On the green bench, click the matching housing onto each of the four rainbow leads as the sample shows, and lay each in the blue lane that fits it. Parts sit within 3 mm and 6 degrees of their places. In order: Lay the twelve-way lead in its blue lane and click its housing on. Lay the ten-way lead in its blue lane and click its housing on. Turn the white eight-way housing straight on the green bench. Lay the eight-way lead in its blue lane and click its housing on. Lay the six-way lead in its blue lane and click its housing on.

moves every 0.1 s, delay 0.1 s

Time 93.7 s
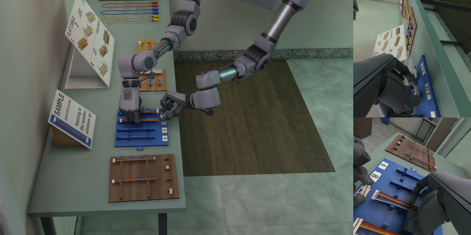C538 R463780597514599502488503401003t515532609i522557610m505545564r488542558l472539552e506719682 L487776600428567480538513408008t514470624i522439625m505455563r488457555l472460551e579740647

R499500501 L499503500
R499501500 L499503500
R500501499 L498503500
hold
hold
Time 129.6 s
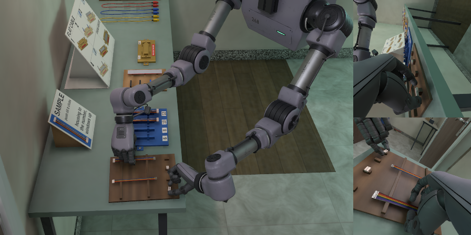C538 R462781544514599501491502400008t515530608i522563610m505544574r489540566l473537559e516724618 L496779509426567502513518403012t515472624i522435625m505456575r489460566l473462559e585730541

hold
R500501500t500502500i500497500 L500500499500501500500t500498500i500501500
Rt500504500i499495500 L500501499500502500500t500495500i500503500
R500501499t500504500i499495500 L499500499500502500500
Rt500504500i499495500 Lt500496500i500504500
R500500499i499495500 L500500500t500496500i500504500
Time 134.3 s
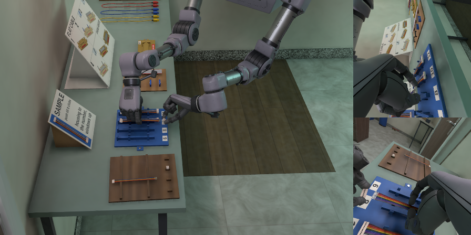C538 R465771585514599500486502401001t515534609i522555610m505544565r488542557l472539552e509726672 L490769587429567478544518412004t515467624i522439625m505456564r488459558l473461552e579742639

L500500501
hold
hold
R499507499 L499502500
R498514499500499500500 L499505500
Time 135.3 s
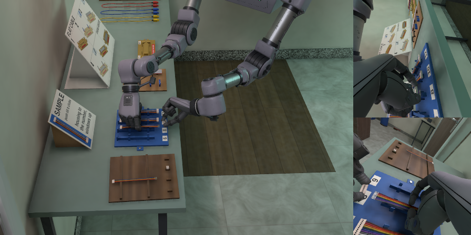C538 R464778584514599500488502401001t515534609i522555610m505544565r488542557l472539552e507725672 L489772587428567480543520412004t515467625i522439625m505456564r488458558l472460552e579741637

R499503498 L498506501
R499501499 L498506500501501500500
R498500500 L498506500
R498500501 L499505499
R497501503 L498504500
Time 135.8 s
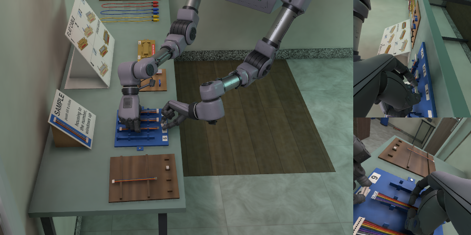C538 R464780584514599500488502401001t515534609i522555610m505544565r488542557l472539552e506725672 L488776587428567482542521411004t515467625i522439625m505456564r488458558l472460552e579740636

R498501502 L498503500
L498503500
R499501500 L498503501
R500501499 L498502501
L499501500
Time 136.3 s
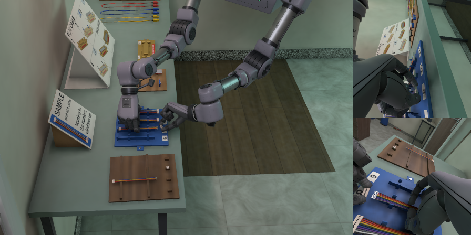C538 R463780584514599500488502401000t515534609i522555611m505544565r488542557l472539552e505725672 L487778587428567482542521411004t515467625i522439625m505456564r488458558l472460552e578739635

hold
hold
hold
L500500501498500500500
L498498501496500500500
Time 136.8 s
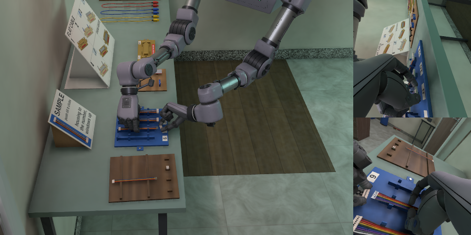C538 R463780584514599500488502401000t515534609i522555611m505544565r488542557l472539552e505724672 L487778587428567482542521411004t515467625i522439625m505456564r488458558l472460552e578739635

L497497501495500500500
L497498499
L498501499
L498501499
hold
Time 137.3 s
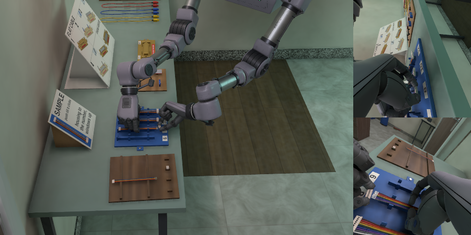C538 R463780584514599500488502401000t515534609i522555611m505544565r488542557l472539552e505724672 L485777586428566478542516410004t515467625i522439625m505456564r488458558l472460552e577739637

L499500500
L499501500
L499501500
hold
L500501500
hold
L500500499500502500500
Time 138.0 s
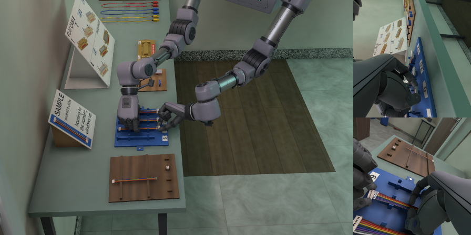C538 R463780584514599500488502401000t515534609i522555611m505544565r488542557l472539552e505724672 L485778586428566478542516410004t515467625i522439625m505456564r488458558l472460552e576739636

L500500498500503500500
L499500497500504500500
L499500497500506500500
L499500497500510500500
L498500498500512500500
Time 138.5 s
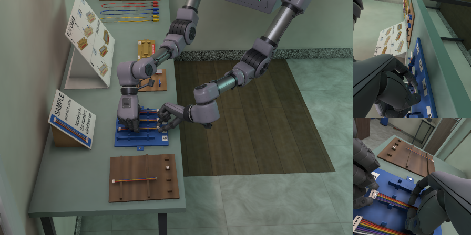C538 R463780584514599500488502401000t515534609i522555611m505544565r488542557l472539552e505724672 L484778586426565483536516408004t515467625i522439625m505456564r488458558l472460552e575736632

L498500499500512500500
L499500499500510500500
hold
hold
L500500501
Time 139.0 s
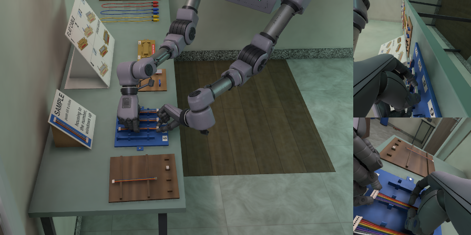C538 R463780584514599500488502401000t515534609i522555610m505544565r488542557l472539552e505724672 L483778585424565496519516403004t515467625i522439625m505456564r488458558l472460552e571726622

hold
Lt501496499i500503499
Lt500499500i500501500
Lt500501500i500499500
hold
Lt500501500i500499500
Lt500501500i500499500
Lt500505500i500496500
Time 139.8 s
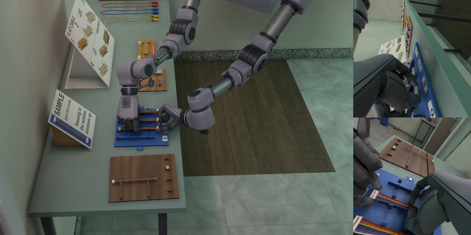C538 R463780584514599500488502401000t515534609i522555611m505544565r488542557l472539552e505724672 L483778585424565496519516403007t515469625i522437626m505456564r488458558l472460552e571726622

Lt500504500
Lt500504500m500500503r500501503l500501502
Li500499500m500500506r500501505l500501504
Li500501500m500501507r500502506l500502505
Li500501500m500500506r500501505l500501504
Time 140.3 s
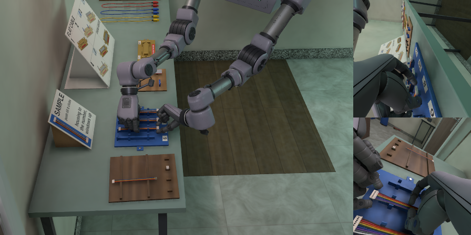C538 R463780584514599500488502401000t515534609i522555611m505544565r488542557l472539552e505724672 L483778585424565496519516403013t515473625i522433626m505456567r488459560l473461554e571726622

L504500501m500500504l500501503
L510499501r500500502l500500502
L514500500501499500500
L511500496502495500500m500500501
L506500494503492499500
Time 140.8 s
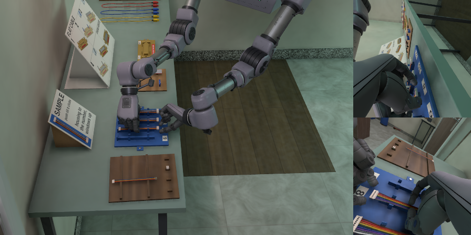C538 R463780584514599500488502401000t515534609i522555611m505544565r488542557l472539552e505724672 L487777585424565496520517403013t515474625i522434626m505456574r489460566l473462559e574730624

L504501492504491499500
L502501492503491500500
L501501494502493500500
L499501497502496499500
hold
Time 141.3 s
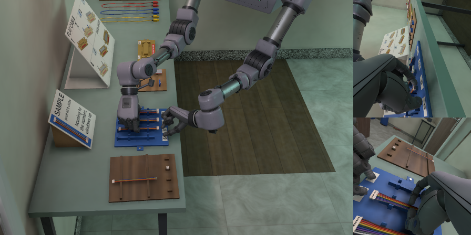C538 R463780584514599500488502401000t515534609i522555611m505544565r488542557l472539552e505724672 L489778581426567489534521408013t515474625i522434626m505457574r489460566l473462559e578734626

hold
hold
L499500501
L497500502
L497500502
L497500501
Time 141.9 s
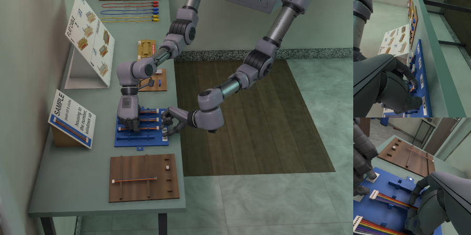C538 R463780584514599500488502401000t515534609i522555611m505544565r488542557l472539552e505724672 L488778581427567488535522409013t515474625i522434626m505457574r489460566l473462559e577733626

L496500500
L494499500i500499500
L493498499
L491497499
L490496499i500497501
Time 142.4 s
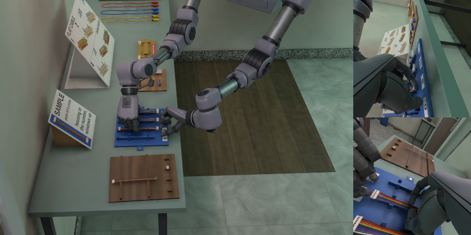C538 R463780584514599500488502401000t514534609i522555611m505544565r488542557l472539552e505724672 L487778582427568489535522409012t515474625i522436625m505457574r489460566l473462559e575732625

L488496498499499502500i500496502
L488496498i501495502
Li501494502
Li501493502
hold
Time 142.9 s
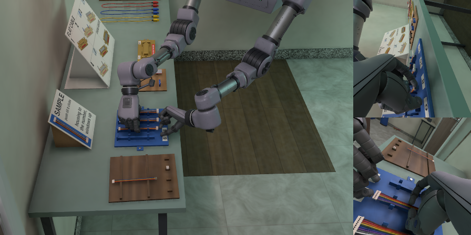C538 R463780584514599500488502401000t514535609i522555610m505544565r488542557l472539552e505724672 L486778582427568489534522409012t515474625i522437625m505457574r489460566l473462559e575731625

L489496498i501492502
L492497498i501491502
L496499498
L499500499i501490503
R499500500 L502501500i501491502
L505501501
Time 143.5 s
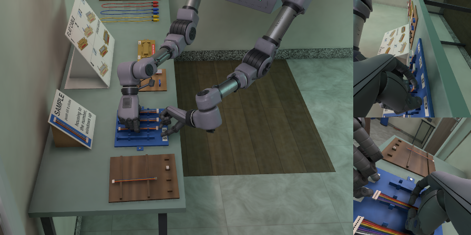C538 R463780584514599500488502401000t515534609i522555610m505544565r488542557l472539552e505724672 L487778581427567488534522409013t515474625i522434626m505457574r489460566l473462559e576732625

R501499500 L507500501
R502499500 L508495500i500502500
R502499500t502504498i500496498 L506490500t500497500i499507499
Rt501501499i500499499 L504488502500501500500t500496499i499508498
R500499499t500499500i500501500 L503488504t500491498i499511497m500500498r500500499l500500499
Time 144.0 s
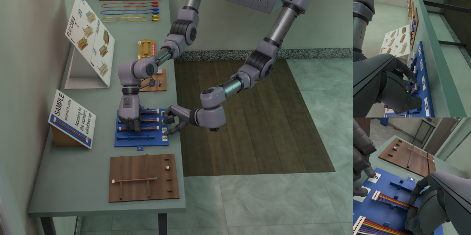C538 R464780584514599500488502401000t515534609i522555610m505544565r488542557l472539552e506725672 L490776582426567488535522409015t515473625i523430627m505457574r489460566l473462559e579736627

L503489508500503500500t500498499i500504499m500500499r500500501l500500501
R500499500t500499500i500502500 L503490512500505500500t500496499i499506499m500500499r500500499l500500499
Rt500496500i501505500m500499504r500499503l500499503 L502492513500506500500t501493498i500508498m500500497r500500497l500500497
R500498500t500493500i501508500m500500506r500499505l500499505 L502494513500506500500t501491497i499510497r500500497l500500497
R500490500t500495500m500500506r500499506 L502496513500506500500t500505502i501495502m500500502r500500502l500500501
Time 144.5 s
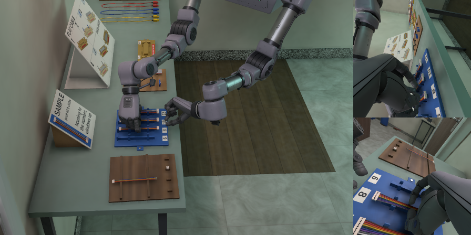C538 R464780584514599500488502401003t515533609i522557610m505544565r488542558l473539552e506725672 L492770586426567492529521407001t515465623i521442624m505456572r489460565l473462558e579737630

R499481500t500501500i500500499m500500505r500499505l500499504 L501498512500506500500i501491503r500500503l500500503
R493479497499503500500t500504500i500498499m500500504r500499504l500499503 L500499511500505500500
R487482495498505500500 L499499508500504500500
R486489495498505500500 L500499506500503500500t500501500
R489496497499505500500 L500499504500502500500
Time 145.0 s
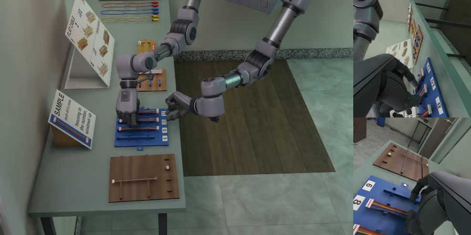C538 R461772583514599498484501401006t515531609i522561609m505543573r489540566l473537559e506724671 L492769593426567499520521404008t515470625i522437626m505456574r489460566l473462560e578738632

R494500499 L500500503
hold
hold
hold
R500500500 B503502501
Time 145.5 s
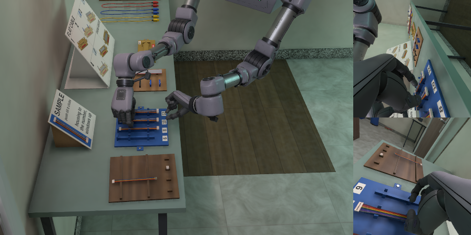C538 R458771582514599497480500402005t515532609i522561609m505544574r489540566l473537559e504723671 L492768594426567501518521404008t515470625i522437626m505456574r489460566l473462560e578738633

B512506504
R500499498 B525512508
B538518513
B548523516
B552525518
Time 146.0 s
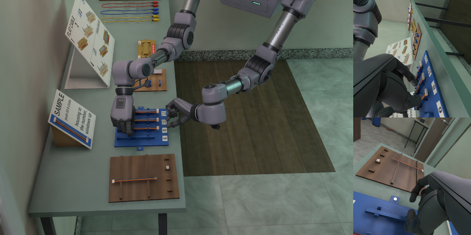C538 R459771566514599497482500402005t515532609i522561609m505544574r489540566l473537559e503723659 L493769579426567498521521405008t515470625i522437626m505456574r489460566l473462560e578738622

B555527519
B553526518
B548523516
B540519514
B529514510
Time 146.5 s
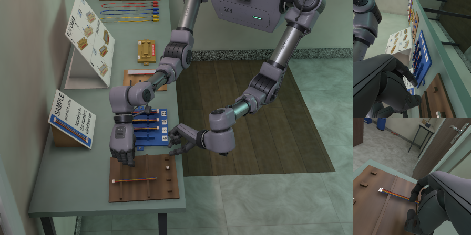C538 R463770527514599498489500401005t515532609i522561609m505544574r489540566l473537559e501723623 L496768542426567494527521406008t515470625i522437626m505456574r489460566l473462560e578738591

B516508506
hold
hold
hold
hold
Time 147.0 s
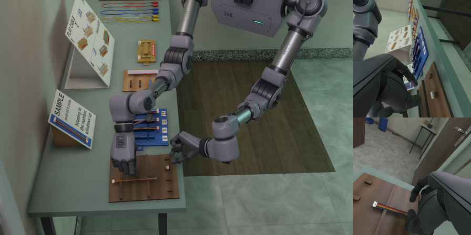C538 R465771520514599499491500400005t515532609i522561609m505544574r489540566l473537559e501723612 L497769535426567493528521407008t515470625i522437626m505456574r489460566l473462560e578738582

hold
hold
hold
hold
hold
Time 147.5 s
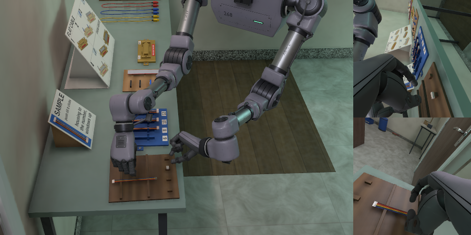C538 R465771519514599498491500400005t515532609i522561609m505544574r489540566l473537559e501723613 L497768535426567493529521407008t515470625i522437626m505456574r489460566l473462560e578738583

R499509499 L497508499
R498517499500499500500 L493516498500499500500
R498520499 L492518498
R498518499 L494516498
R500516499 L496514499
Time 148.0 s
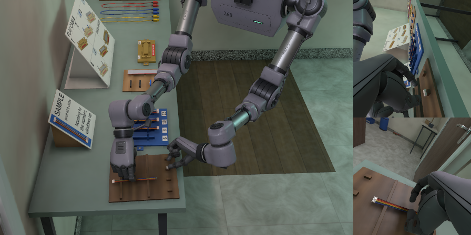C538 R464777519514599499491500400005t515532609i522561609m505544574r489540566l473537559e499721612 L494775534426567492529521407008t515470625i522437626m505456574r489460566l473462560e577737581

R500512499 L498512499
R500507500 L499507500
hold
hold
hold
Ri500498500 L500501500t500497500i500502500
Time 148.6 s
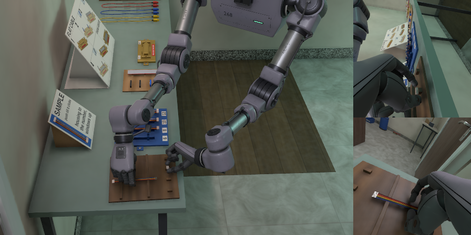C538 R464782519514599499491500400005t515532609i522561609m505544574r489540566l473537559e498720612 L494779534426567492529521407008t515470625i522437626m505456574r489460566l473462560e576735580

Rt500503500i499495500 L500501500500501500500t500494500i500506500
R501501499
Rt500504500i499495500 Lt500494500i500506500
R500500499t500504500i499495500 Lt500497499i500504499
R500500499i499495500 Lt501492497i500508497m500500498r500500499l500500499
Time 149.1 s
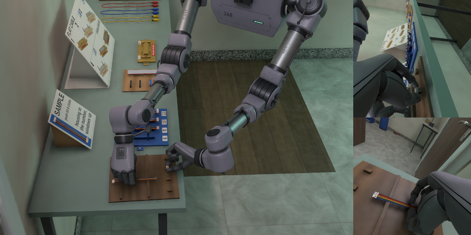C538 R464782518514599499491500400000t515535609i522556610m505544574r489540566l473537559e498720611 L494779534426567492529521407002t515466625i522440626m505456574r489460566l473462560e576735579

Rt500499499i500499499 Lt502488495i499513494m500500497r500500497l500500497
Rt501502498i500498498m500500499r500500499 Lt502486495m500500497
Rt501504497i500497497m500500497r500500497l500500498 Li499513495m500500497r500500497
R500499500 L500499500m500500497r500500497l500500498
R500495500t501505498i500496498m500500497r500500497l500500497 L500491500m500500497l500500498
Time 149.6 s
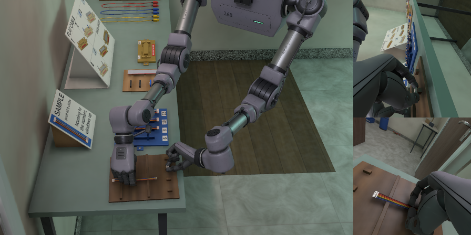C538 R464782518514599499491500400000t515535608i521554609m505544573r489540565l473537559e498720611 L494779534426567493529521407000t514465624i521442625m505456571r489460563l473462557e576735579

R500490500m500500497r500500497 L500483500500499499500t504487496m500500497r500500497l500500498
R501487500500499500500m500500497l500500498 L501480497500497500500m500500497r500499497l500500498
R503487501m500500497r500500497l500500498 L502483494500493500500
R506486500500498500500 L504489491500488500500m500500497r500499497l500499498
R508485500500498500500m500500497r500501498l500501498 L504494489500484500500
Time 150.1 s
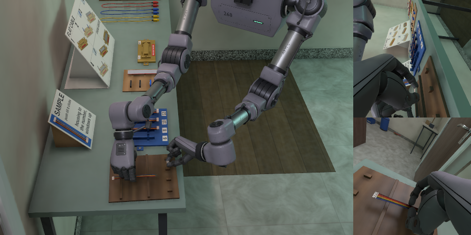C538 R465777518514599499492500400000t515536608i521554610m505544568r489540560l473537555e499721612 L494771532427567489533521408001t514465624i521442625m505456566r488459558l473462554e577737582

R509489501500497500500 L504498489500483500500
R511494501500497500500 L504498489500485501500m500499498r500499499l500499498
R512497501500497500500m500501499r500501499l500501499 L504498491500488501500
R511497500500497500500 L503499493500491500500
R508498500500497500500 L501500495500494500500
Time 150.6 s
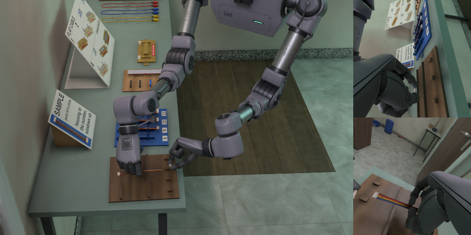C538 R470772519514599499497499400000t515536608i521554610m505544565r488541558l473538553e503723612 L497769526432567470557522421001t514465624i521442625m505455563r488458556l472461551e580742589

R505498500 L500500497500496500500
R504499500
hold
hold
hold
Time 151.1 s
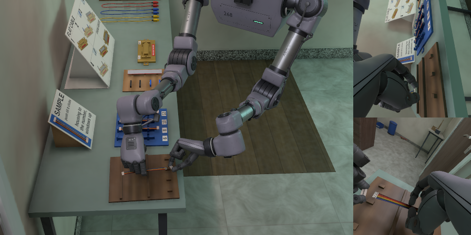C538 R473771519514599499500499400000t515536608i521554610m505545564r488542558l473539552e505724612 L497769524435567465562521425001t514465624i521442625m505455563r488458556l472461551e581743590

B499500500
B492497496
B479492489
B464487482
B453484477
B447482474
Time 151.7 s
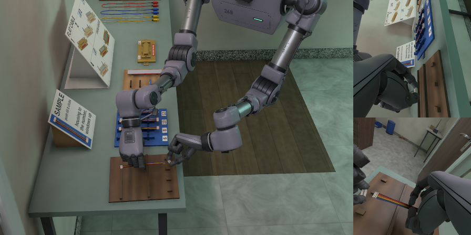C538 R470770529514599499497499400000t515536608i521554610m505545564r488542558l473539552e505724623 L495769534434567467560521423001t514465624i521442625m505455563r488458556l472461551e580743598

B446482473
Lt505487496r500499500l500499500 B450483475
B459486479
B473491486
B487496493
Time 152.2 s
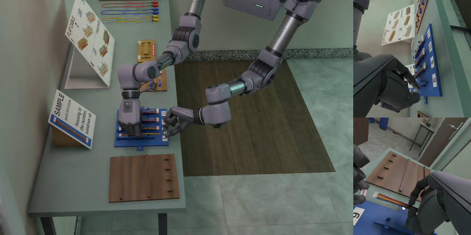C538 R466772569514599498488500401000t515536608i521554610m505545564r488542558l473539552e509724657 L491770571431567474552522418001t516465624i521442625m505455563r488457556l472460551e581743626

R499498496
hold
hold
hold
hold
